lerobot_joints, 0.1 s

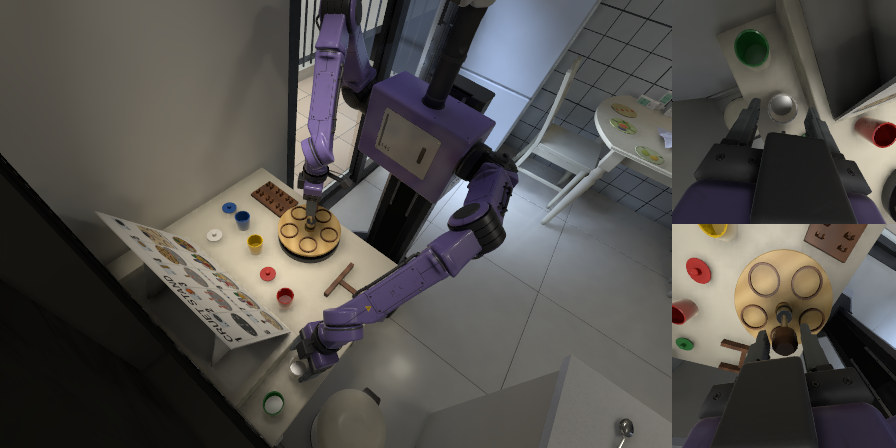R joints 154 2 29 117 -7 -50 105, 415 -88 168, 0 0 -100, -78 -62 0, 45. L joints 107 16 33 55 -24 -47 2, 718 208 82, 34 -16 -93, -42 -91 0, 65. Torso joints 718. Base. Camera 874 325 885, -51 -35 -79, -69 71 14
{"right_j1.pos": 154.1, "right_j2.pos": 2.0, "right_j3.pos": 28.7, "right_j4.pos": 116.6, "right_j5.pos": -7.0, "right_j6.pos": -50.1, "right_j7.pos": 105.0, "right_grip.pos": 48, "left_j1.pos": 106.6, "left_j2.pos": 16.3, "left_j3.pos": 32.7, "left_j4.pos": 54.6, "left_j5.pos": -24.5, "left_j6.pos": -47.2, "left_j7.pos": 1.8, "left_grip.pos": 69, "t1.pos": 717.8, "forward.pos": 0.0, "left.pos": 0.0, "turn_left.pos": 0.0}

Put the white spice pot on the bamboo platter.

{"right_j1.pos": 152.6, "right_j2.pos": 4.5, "right_j3.pos": 30.1, "right_j4.pos": 116.5, "right_j5.pos": -11.1, "right_j6.pos": -51.3, "right_j7.pos": 96.9, "right_grip.pos": 49, "left_j1.pos": 106.6, "left_j2.pos": 16.3, "left_j3.pos": 32.7, "left_j4.pos": 54.6, "left_j5.pos": -24.5, "left_j6.pos": -47.2, "left_j7.pos": 1.8, "left_grip.pos": 69, "t1.pos": 717.8, "forward.pos": 0.0, "left.pos": 0.0, "turn_left.pos": 0.0}
